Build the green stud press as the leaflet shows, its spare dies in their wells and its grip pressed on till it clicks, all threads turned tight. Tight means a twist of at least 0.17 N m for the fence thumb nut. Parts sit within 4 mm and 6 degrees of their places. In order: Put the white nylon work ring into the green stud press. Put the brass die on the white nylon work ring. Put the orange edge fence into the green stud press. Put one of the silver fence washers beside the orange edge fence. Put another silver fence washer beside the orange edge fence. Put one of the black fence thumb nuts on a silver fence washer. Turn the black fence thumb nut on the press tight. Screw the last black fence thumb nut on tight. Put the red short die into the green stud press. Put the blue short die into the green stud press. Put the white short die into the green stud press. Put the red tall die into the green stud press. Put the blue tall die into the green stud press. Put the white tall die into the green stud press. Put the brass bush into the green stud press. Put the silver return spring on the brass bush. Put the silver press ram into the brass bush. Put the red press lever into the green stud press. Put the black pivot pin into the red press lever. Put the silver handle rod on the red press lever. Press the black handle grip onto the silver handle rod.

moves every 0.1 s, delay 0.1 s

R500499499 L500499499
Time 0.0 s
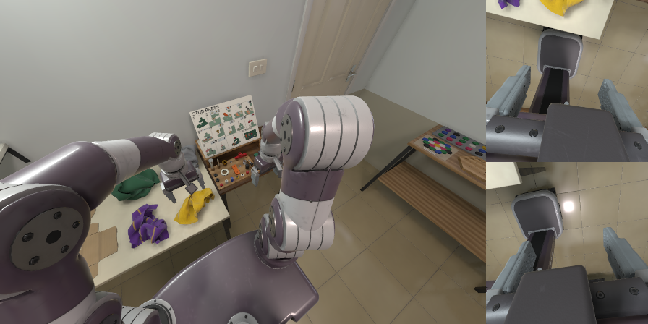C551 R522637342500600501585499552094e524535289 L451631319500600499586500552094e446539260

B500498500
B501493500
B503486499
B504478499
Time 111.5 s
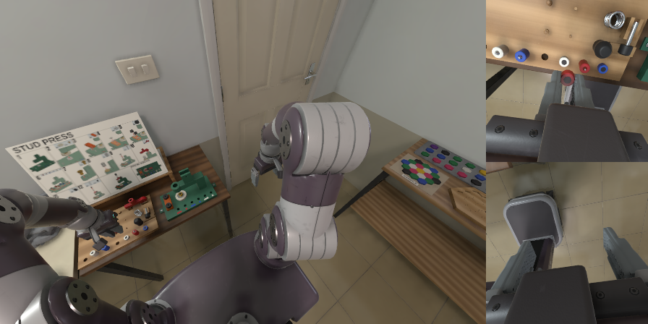C551 R522638342501600501585499552094e524537289 L383665299495600506585501552018e415551265

L546505529
L546507529
L546510529
L545512529
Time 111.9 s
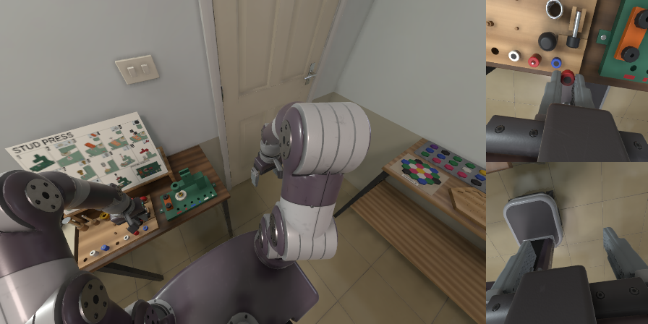C551 R522638342500600501585499552094e524537289 L401667311495600507586501552018e424553273

L545514528
L544514528
L543514527
L540514525
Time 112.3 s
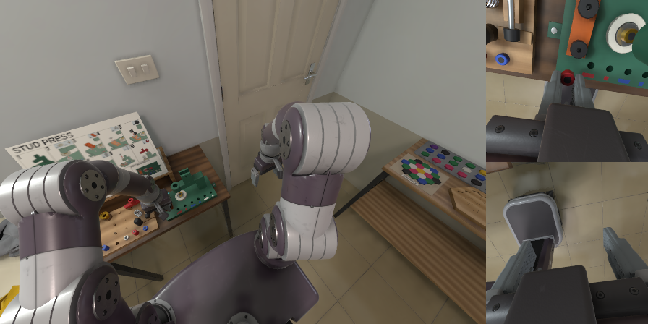C551 R522638342500600501585499552094e524537289 L419673323495600506586501552018e433559283

L531516518
L520516511
L509511505
hold
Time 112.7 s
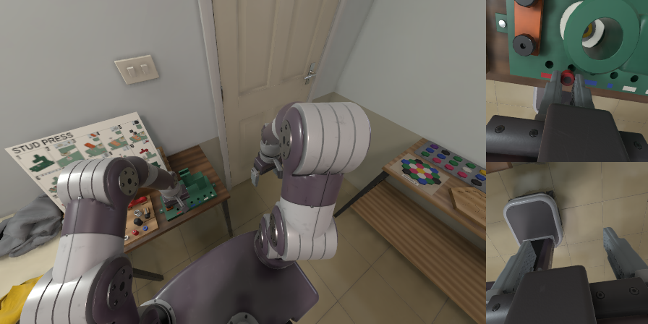C551 R522638342500600501585499552094e524537288 L430679330495600507586501552018e437564288

hold
hold
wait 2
L499499499
hold
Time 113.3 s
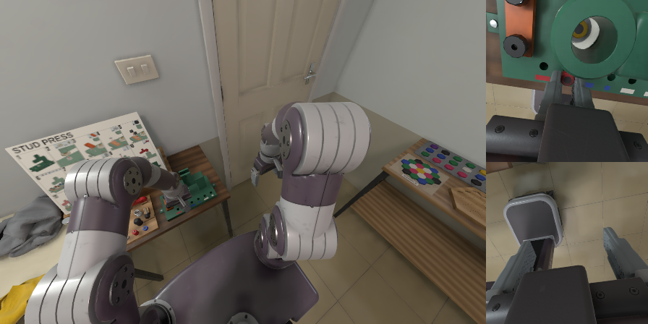C551 R522638342500600501585499552094e524537289 L430680330495600507586500552018e437564288

hold
hold
L500501499
L499503500
L499504500500499500500
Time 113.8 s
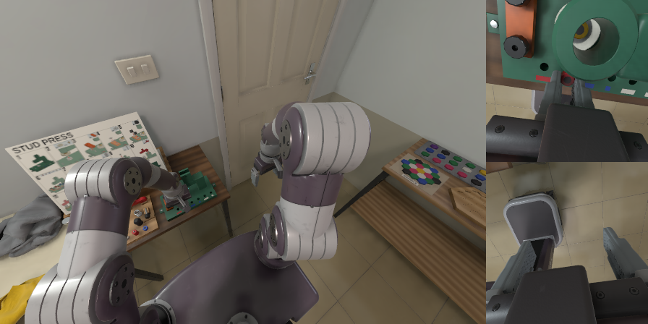C551 R522638342500600501585499552094e524537289 L430681330495600507586500552018e437565289

L499504500
L500504499
L500504499
L500506499
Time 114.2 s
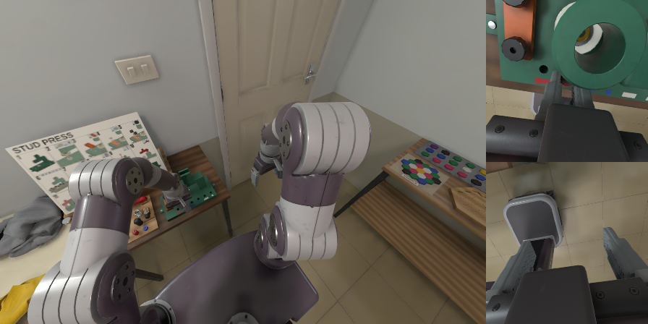C551 R522638342500600501585499552094e524537289 L430683330495600507585500552018e437566290

L499505500
L500503499
hold
hold
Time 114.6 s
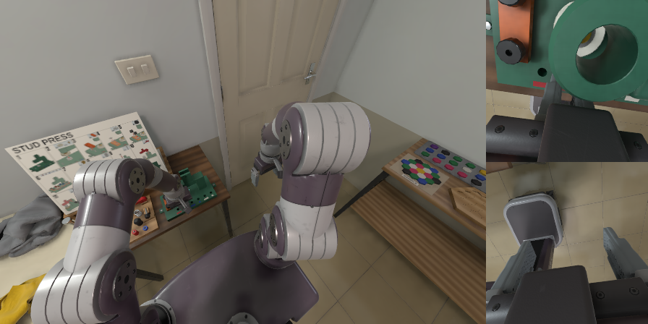C551 R522638342500600501585499552094e524537289 L430684330495600507585500552018e437567291

L500500499500500500510
L500500499500500500506
L500498499
L500492499
